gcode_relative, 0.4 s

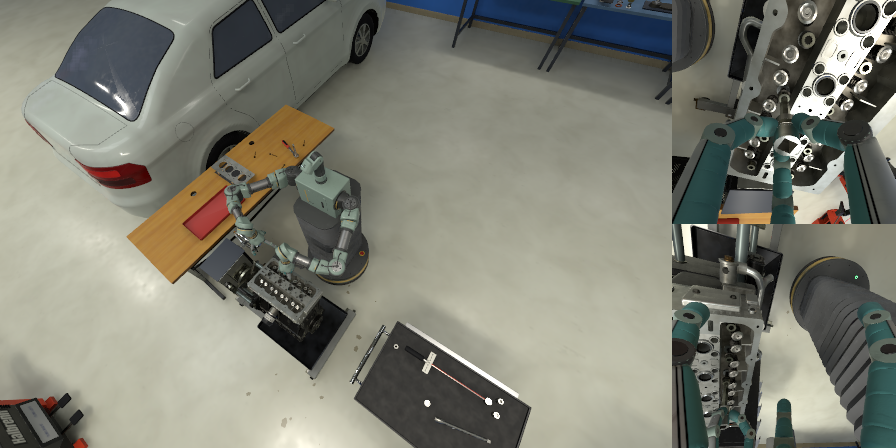R 465 -143 1025, -12 8 -99, -96 25 14, 142, tips 0 -82 146, 71 41 147, -71 41 147. L 524 79 980, 20 -1 -98, 60 80 11, 14, tips 0 17 145, 10 -8 143, -12 -10 144. Base. Camera 748 730 2515, -36 -34 -87, -57 82 -9

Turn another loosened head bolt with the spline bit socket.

T2 G91 G1 X0.7 Y0.6 Z-3.4 A-0.6 B-0.2 C6.5 S13.1
T2 M100 (thumb) 0.0 -1.0 -0.1
T2 M100 (index) 1.0 0.1 1.0
T2 M100 (middle) -0.5 1.2 0.0
